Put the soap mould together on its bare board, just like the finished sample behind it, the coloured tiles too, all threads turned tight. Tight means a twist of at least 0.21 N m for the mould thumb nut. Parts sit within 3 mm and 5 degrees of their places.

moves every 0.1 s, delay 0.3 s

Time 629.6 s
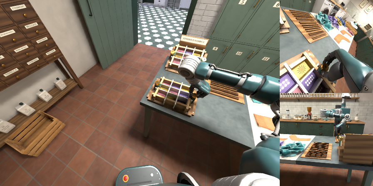C551 R575620343500600501599501489021t515528624i524563625m506564625r490543556l478542551e607562287

R498498498500490499500t500498500i500501500m500502500
R499499498500482500500t500498500i500501500m500502500
R499500498499473501500t500497500i500503500m500503500
R500500498500461501500t500494500i500508500m500506500r500498503l500499501
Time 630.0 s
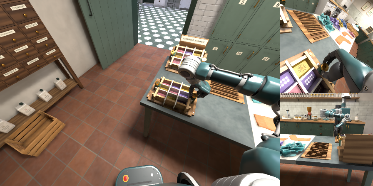C551 R575620343500600500600500497025t515526624i524566625m506567625r490543556l478542551e607562286

R500499498500450501500t500495500i499509500r500498506l501498505
R500499498500445501500i499505500r500499505l500498504
R499499498500443501500r500499503l501498506
R499500499500443501500i500499500r500500502
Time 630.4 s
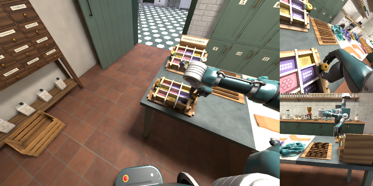C551 R575620343500600500588501547036t515521624i524573626m506572625r490541558l478541552e614561275

R499500499500444501500i500499500r500500502l501500504
R500499499501449501500r500500502l500500502
R500499499501454502500r500500502
R500499499500457502500r500500502l500500501
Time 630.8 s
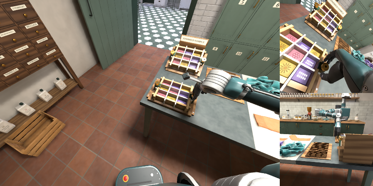C551 R574620343501600499520501598038t515520624i524574626m506573626r490541563l479539558e620559256

R499500500500459501500r500500502
R500499500501460501500
R500499500500460502500
R499498499500458502500
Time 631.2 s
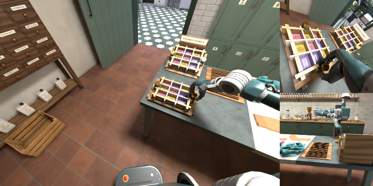C551 R575620343501600499468501595038t515520624i524573626m506573626r490540565l478539559e621558249

R498499499500456501500
R499499499500452501500
R499499500500447501500
R499499500500443501500
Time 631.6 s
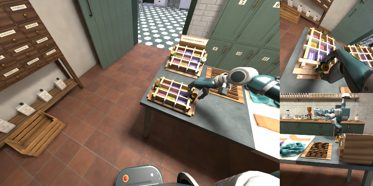C551 R575620343500600500422501563038t515520624i524573626m506573626r490540565l479539560e621559254

R499499500500442501500e483498551
R499499499500442501500
R500498500500443500500
R499501498499443500500e475502544
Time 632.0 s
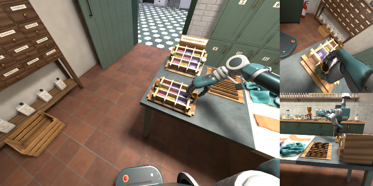C551 R575620343500600500400500492038t515520624i524573626m506573626r490540565l479539560e616561270

R499500499499443499500
R500499499500443499500e477497533
R500499499500443499500
R500499499499453499500
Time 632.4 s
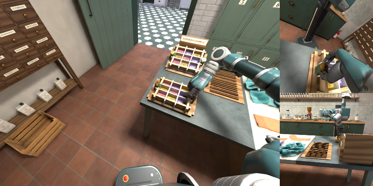C551 R575620343499600501444500417038t515520624i524573626m506573626r490540565l479539560e607560287

R499500499499465499500
R500500499500479499500e494496508
R500500499500488499500
hold
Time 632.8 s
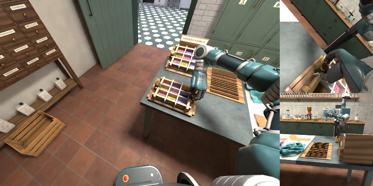C551 R575620343499600500496500400038t515520624i524573626m506573626r490540565l479539560e601560295

hold
hold
Rt500505500i500495500m500495500
Ri500494500
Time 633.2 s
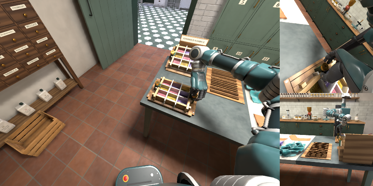C551 R575620343500600500507500400038t515520624i524573626m506573626r490540565l479539560e600559295

Rt500505500i500494500m500495500
Rt500504500i500494500m500495500
Rt500504500i500494500m500495500
Rt500504500i500499500m500495500
R499499499t500501499i500497499m500499499
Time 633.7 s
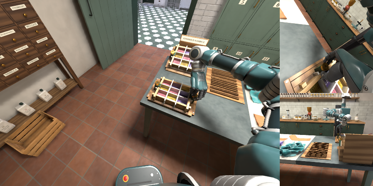C551 R575620343500600500507500400027t515525624i524567626m506568626r490540565l479539560e600559295

Rt501511497i499493498m500495498r500500499l500500499
Rt502517495i499489497m500492496r500500497l501500497
hold
R499499499500503500500m500492497r500500497
R499499499500512500500i498490497r500500497l501500497
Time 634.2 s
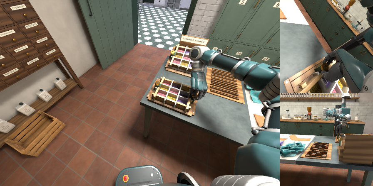C551 R575620343500600500507500400022t515528624i524565626m506565625r490540564l479539559e600559295

R499499499501524499500e504500496
R499499499501537499500r500500497
R499499498501545499500r500500497l500500498
R499499498500548500500e517501478
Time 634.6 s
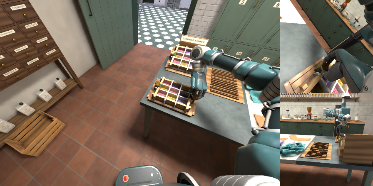C551 R575621343500600500484500401021t515528624i524565626m506565625r491540560l480539555e601559295

R499499497500549500500
R499499497501549500500t502519494i498490497m500492497r499501498l500501498
R499499497501549500500t503522493i498489496m500491496
R498499497500549500500t503525492i498488496m500490496
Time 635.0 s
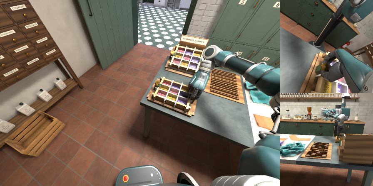C551 R575620343500600500432500427021t515527624i524564625m506564625r491540558l479539553e607559287

R498499497500549500500r500502499l500501499
R498499497500548499500t504525492
R498500497501548499500t505525492
R498500498501549499500
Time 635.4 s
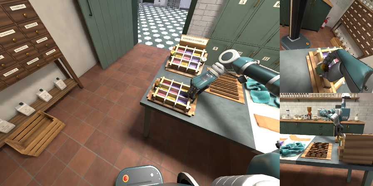C551 R575620343500600500401500487021t513527624i524563625m507564625r490541556l479540551e615560271

R498500498501548499500
R498500498500546499500
R498501497500544499500t507525492i498490497l500501500
R498501497500542499500
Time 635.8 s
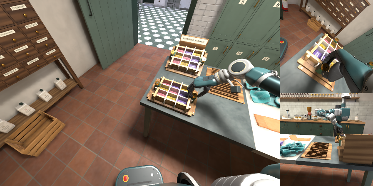C551 R575620343500600500414500552021t513527624i524563625m507564625r490542556l478541551e620559256

R498501497501540499500
R498501497500539499500
R498501497500540498500
R498501498500541498500
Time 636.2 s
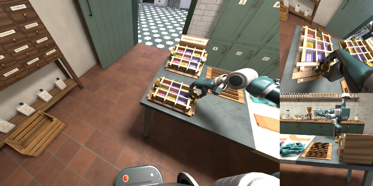C551 R575620343499600500464500593021t514528624i524563625m507565625r490543556l478542551e621559248

R498500498500544498500
R498500498500546498500
R498500499500543498500
R498499498500538498500t506523492i498487496m499488495
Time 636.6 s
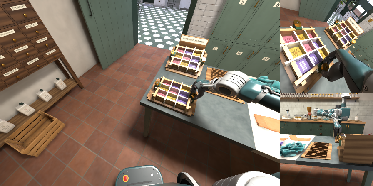C551 R575620343499600500514500599021t515529624i524564626m507565625r490543556l478542551e621559252

R499499498500532498500
R499499498500526498500
R499499498500518499500
R499499498499511499500
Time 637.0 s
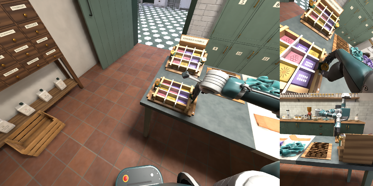C551 R575620343499600501566500575020t515529624i524564625m507565625r490543556l478542551e618561264

hold
hold
R499499498500502499500
R499499498500508499500
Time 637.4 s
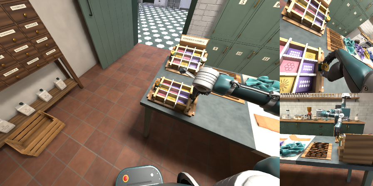C551 R575620343499600500576500565020t515529624i524564625m507566625r490543556l478542551e616562269

R499499498500515499500
R499499498499519499500
R499499498499520499500
R500499498499519499500t508522492i498489496m499486494
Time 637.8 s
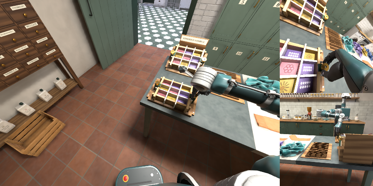C551 R574620343500600501582500557020t514529624i524563625m507566625r490543556l478542551e615563272

R500499498500516499500
R500499498500512499500
R500499497500508500500
hold
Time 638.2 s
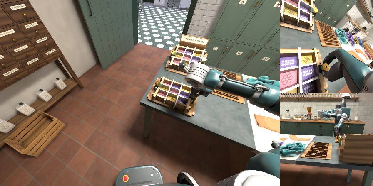C551 R575620343500600500594500535020t513529624i524562625m507567625r490543556l478542551e612564278

R500498497499502499500t511522492i498491497m498484494
hold
hold
Rt508517495i498493498m499489496
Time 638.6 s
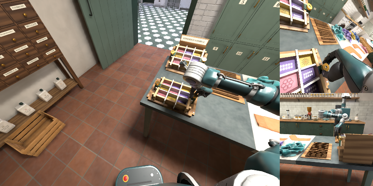C551 R575620343500600500596500529020t513529624i525562625m507567625r490543556l478542551e612564279

R499498499t502506499i499498499m501497499
Rt499500500i499500500m501502500
Rt499499500i500501500m501502500
R499498499t500498500i500501500m501502500
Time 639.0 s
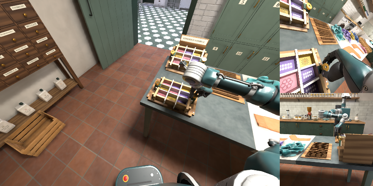C551 R575620343500600500596500529020t513529624i525562625m505566625r490543556l478542551e611565279

R499498499t500498500i500502500m500503500
R499498499t501495500i499507500m500506500r500499502l500499501
R500496499t502490500i500514500m500510500r500497503l500500503
R501488498t502485500i499518500m500514500r500498506l500499504
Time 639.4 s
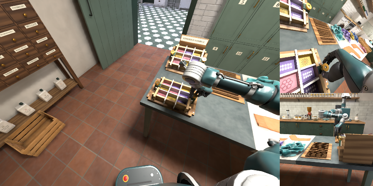C551 R575620343500600500596500528026t512526624i525565625m506570626r490543556l478542551e611565280

R504479497t502487500r500499504l501497504
R515475493r500500503l501498505
R528476488r500500502
R541480482r500500502
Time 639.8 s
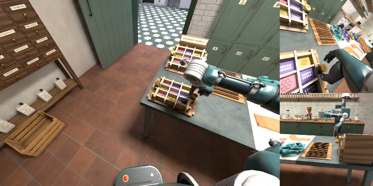C551 R576614343500600500596500528057t515511624i524583625m506584626r490540561l478540556e612563279

R547483479500500501500r500500502l500500502
R548487479r500500502
R544490482r500500502
R534494486r500500502
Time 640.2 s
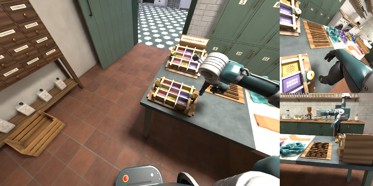C551 R590607337500600500596500528060t515509624i524584625m506584626r490540563l479539559e618560264

R523496490
R511498494
hold
hold
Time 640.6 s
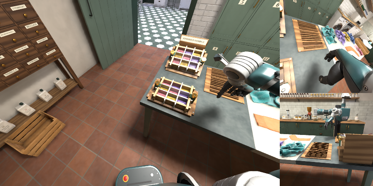C551 R606604331499600500596501528060t515509624i524584625m506585626r490540566l478539560e621558251

hold
hold
hold
hold
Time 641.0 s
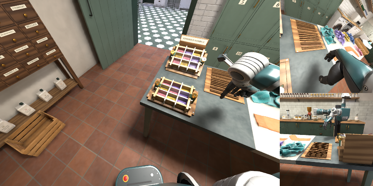C551 R606604331500600500596500528060t515509624i524584625m506585626r490540566l478539560e621558250

hold
hold
hold
hold
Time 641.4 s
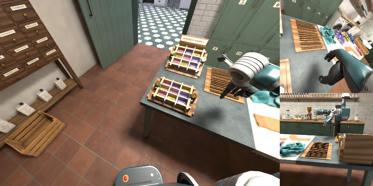C551 R606604331500600500596500528060t515509624i524584625m506585626r490540566l478539560e621558250

hold
hold
hold
hold
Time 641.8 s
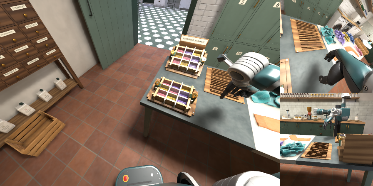C551 R606604331500600500596500528060t515509624i524584625m506585626r490540566l478539560e621558250

done
